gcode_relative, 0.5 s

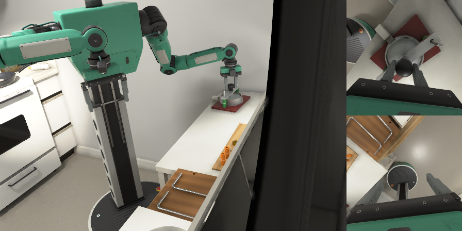R 485 -125 370, 0 0 -100, 0 -100 0, 110. L 110 668 107, -1 0 -100, 40 91 -1, 41. Base. Camera 1375 -326 724, -81 39 -43, 48 87 -11

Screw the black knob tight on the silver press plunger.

T2 G91 G1 X-0.3 Y0.0 Z0.0 A-0.2 B0.1 C-18.5 S30.2
